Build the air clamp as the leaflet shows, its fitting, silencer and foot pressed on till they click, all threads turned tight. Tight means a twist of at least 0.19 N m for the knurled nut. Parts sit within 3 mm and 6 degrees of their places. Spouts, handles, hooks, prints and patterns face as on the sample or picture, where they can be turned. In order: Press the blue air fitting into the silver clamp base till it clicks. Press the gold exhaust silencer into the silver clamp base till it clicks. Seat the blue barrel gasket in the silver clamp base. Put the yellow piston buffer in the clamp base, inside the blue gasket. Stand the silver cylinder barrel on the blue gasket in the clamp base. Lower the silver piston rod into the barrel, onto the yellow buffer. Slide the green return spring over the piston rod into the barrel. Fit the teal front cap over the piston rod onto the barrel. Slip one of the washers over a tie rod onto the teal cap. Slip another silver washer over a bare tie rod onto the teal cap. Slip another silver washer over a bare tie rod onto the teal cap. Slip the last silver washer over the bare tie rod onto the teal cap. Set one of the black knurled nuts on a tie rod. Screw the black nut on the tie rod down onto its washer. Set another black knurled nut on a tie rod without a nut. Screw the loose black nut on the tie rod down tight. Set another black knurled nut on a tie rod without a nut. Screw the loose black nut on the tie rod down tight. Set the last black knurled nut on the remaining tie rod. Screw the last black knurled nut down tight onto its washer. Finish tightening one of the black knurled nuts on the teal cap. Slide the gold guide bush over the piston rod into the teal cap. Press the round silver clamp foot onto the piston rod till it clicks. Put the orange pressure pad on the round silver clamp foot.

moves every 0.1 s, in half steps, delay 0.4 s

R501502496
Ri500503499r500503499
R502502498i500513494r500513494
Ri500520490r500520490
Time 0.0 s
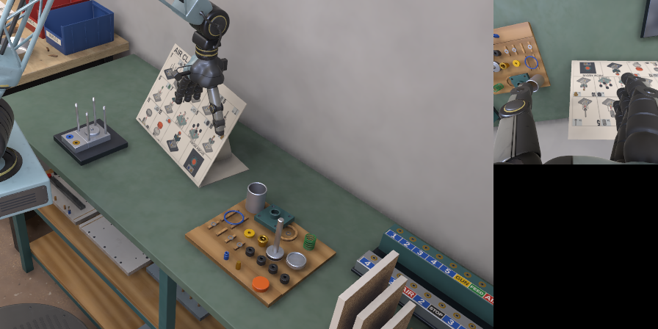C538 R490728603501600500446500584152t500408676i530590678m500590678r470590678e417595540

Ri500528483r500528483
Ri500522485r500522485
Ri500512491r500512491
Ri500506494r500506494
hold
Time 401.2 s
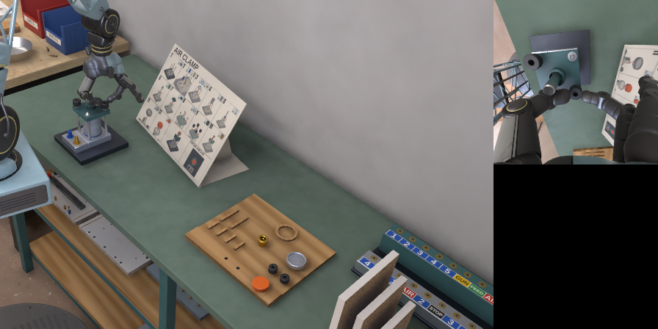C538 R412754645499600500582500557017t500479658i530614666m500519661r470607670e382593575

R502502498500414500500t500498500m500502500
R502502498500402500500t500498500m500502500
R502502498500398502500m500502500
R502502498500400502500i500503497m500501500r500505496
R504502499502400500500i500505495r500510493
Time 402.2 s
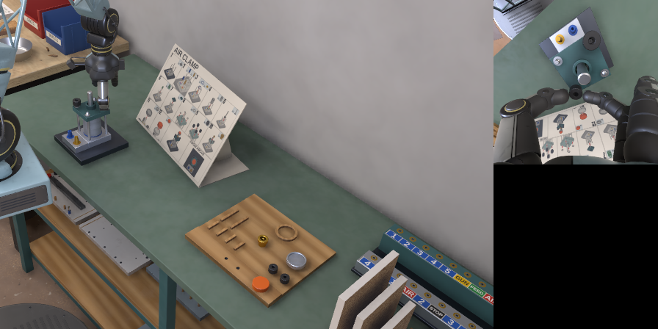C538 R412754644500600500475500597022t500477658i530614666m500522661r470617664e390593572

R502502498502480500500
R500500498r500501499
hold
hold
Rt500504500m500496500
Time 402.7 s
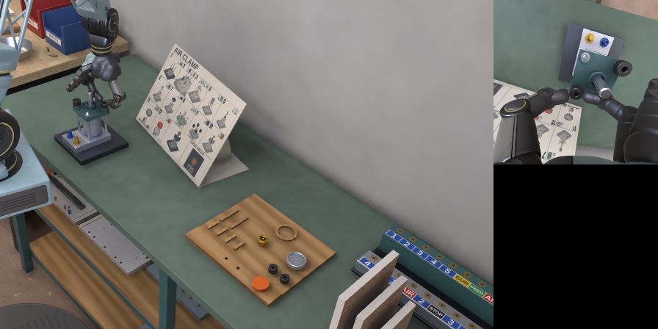C538 R412754644500600500418500557022t500477658i530625657m500522660r470624657e396594570

R503502496500504500500t500505500m500495500
R503502496500522500500
R502502498500546502500t500501499i500499501m500497499r500500501
R502502498500572502500t500506496i500495505m500488494r500496503
R502502498498590500500t500511493i500493506m500480489r500493506
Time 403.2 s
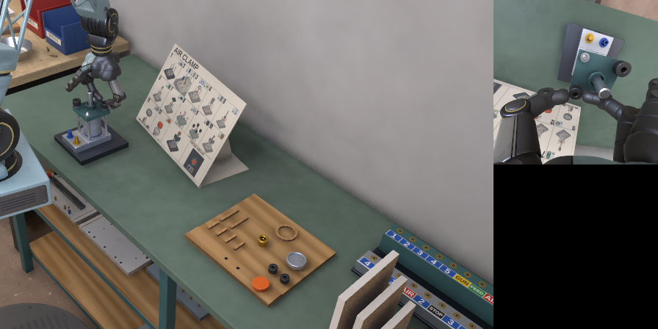C538 R412754644500600500418500558018t500478658i530625657m500520660r470624657e396594569

R503502496498598500500t500514492i500493506m500477486r500493506
R505502497500600500500t500515492i500492506m500476486r500492506
R505502497500602500500i500492506r500492506
R505502497500602500500i500492506r500492506
R505502497500600500500i500492505r500492505
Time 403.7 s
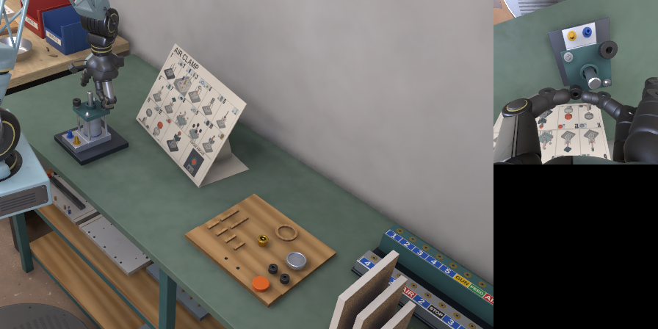C538 R412754644500600500461500592017t500479658i530620661m500519660r470620661e392594571

R505502497500600500500t500514492i500492505m500477487r500492505
R505502497500602500500i500494504r500492505e461512543
R503502496500584500500t500513492i500493504m500478487r500492505
R503502495500546500500i500495502r500492504
Ri500498501m500479488
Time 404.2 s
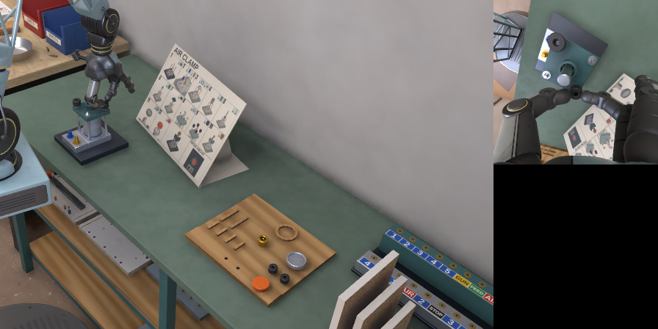C538 R412754644500600500547500588016t500479658i530608670m500519661r470608669e386593574

Rt500512493i500497501
Ri500496502r500497501
hold
hold
Ri500498501
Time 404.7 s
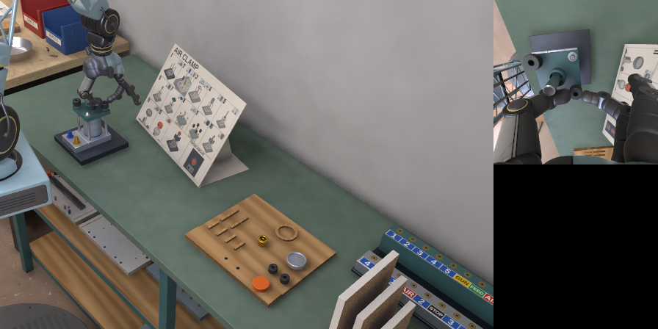C538 R412754645500600500582501557016t500479658i530601674m500519661r470597675e382594576

hold
Rt500507496i500499500m500487494
R503504495500496500500t500501499i500501500m500498499
R503504495500484500500t500499500m500501500
R503504495500458500500
R503504496502432500500t500498500m500501500
R502502498502414502500t500498500m500501500
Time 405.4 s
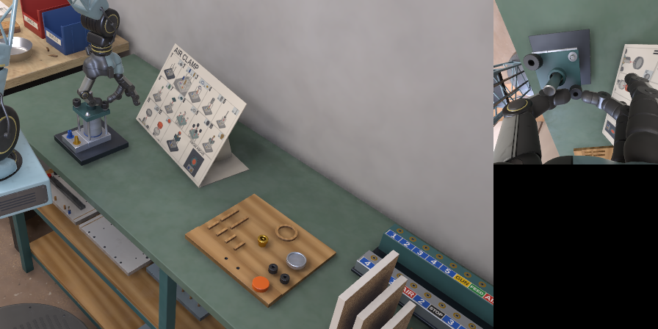C538 R412754645500600500582500557017t500479659i530595676m500519661r470595676e382594576

R502502498500404502500t500497500m500502500
R504502499500398500500m500502500
R502502498500398500500
R503502496502400500500i500510494m500499500r500511494
R505502497502400500500i500518488m500499500r500517491
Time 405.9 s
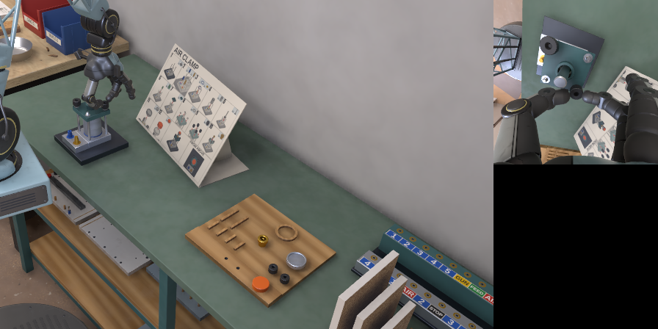C538 R412754644500600500545500589020t500478658i530597676m500521660r470595676e385593574

R505502497500400500500i500519487r500517490
R502500498500398500500i500516489r500515490
R502500498500408502500i500510492r500513491
R502502498500444502500i500507495
R503502496500478500500t500501500i500503497r500506495
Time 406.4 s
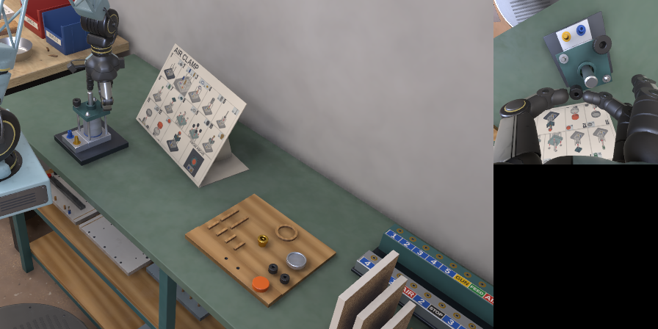C538 R412755644500600500458500591022t500476658i530609669m500522660r470607670e391594571

R502502498i500503497
Ri500505496r500503497
R504502499500502502500i500504496m500499500r500504497
Rt500504500m500496500
R503500496500504500500t500505500m500495500
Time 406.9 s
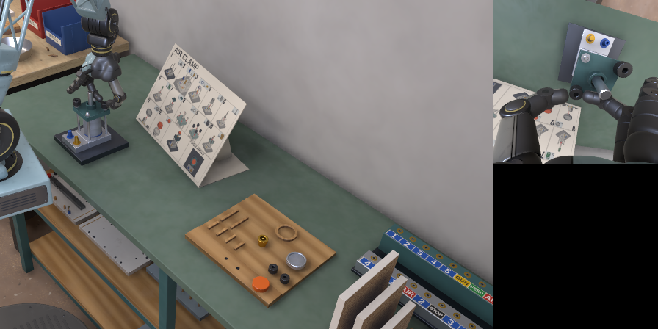C538 R412754644500600500418500557022t500476658i530621661m500522660r470622660e396594569

R501500496500522500500m500499500
R503502496500548500500t500501498i500503497m500495497r500499501e478508538
R502502498500572500500i500502498m500494496r500495504
R502502498500590500500t500502498i500501499m500493497r500494505
R502502498500598500500r500495504
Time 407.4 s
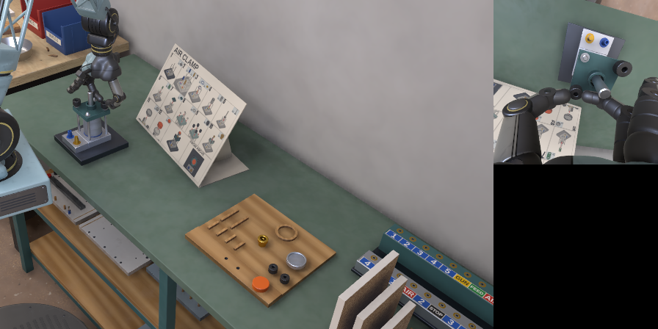C538 R412754644500600500419500559017t500479658i530620661m500520661r470624657e396594570

R505500497500600500500t500504499i500501499r500495504
R505502497500602500500t500504498m500493497r500495504
R505502497500602500500t500505498i500501499m500492497r500495503
R503502496500600500500m500491496r500496503
R503502496500600500500t500506497i500502499m500490496r500497502
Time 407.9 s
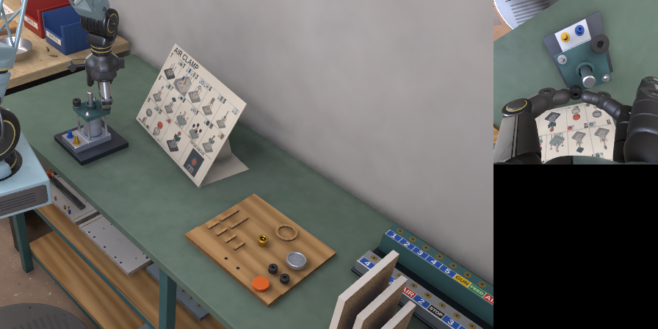C538 R412754644500600500477500597017t500479658i530618663m500519660r470619662e391594572

R505502497500602500500m500489495r500498502
R505502497500584500500i500501499m500488495r500497502
R503502495500544500500
Rt500507496i500497502m500487494r500497502
R503502495500500502500t500508495i500496503m500486493r500497502
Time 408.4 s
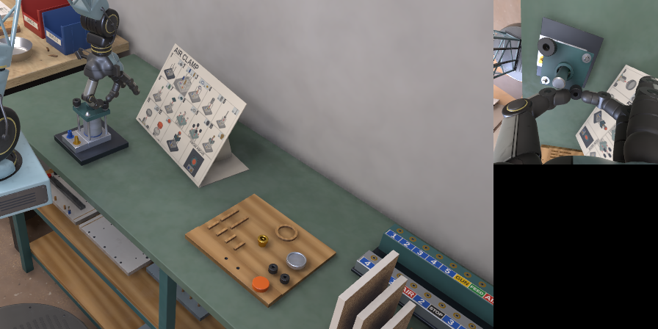C538 R412754644500600500562500578017t500479658i530616665m500519660r470613666e385593574

hold
Rt500509495i500496503m500485492r500497502
Rt500507496m500487494r500498501
R503502495500498500500t500503499i500500499m500495498r500499500
R505502495500492500500t500499500i500502498m500500501r500502499
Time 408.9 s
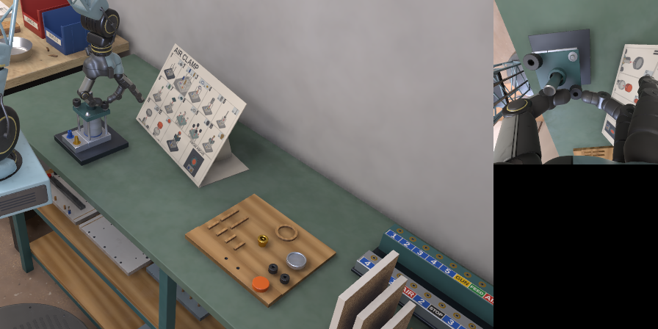C538 R412754645500600500582500557016t500479658i530614666m500519660r470609669e382594576

R505502495500470500500i500503498m500501500
R503504496502444500500t500498500
R502504498502420500500t500498500m500502500
R502502498500406500500t500498500m500502500e510512522
R502502498500400500500m500502500
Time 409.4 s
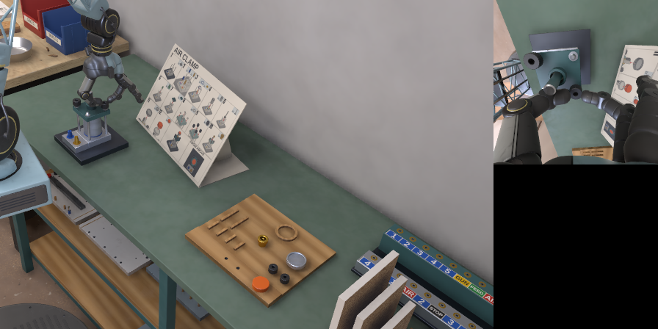C538 R412754644500600500580500560017t500479658i530612667m500519661r470608669e382594576

R502502498500398502500t500499500r500500499
R505502497500400502500i500505496m500500499r500508494
R505502497500400502500i500508493r500512491
R502500498502400500500i500509493r500512491
R502500498502398500500i500507494r500508493
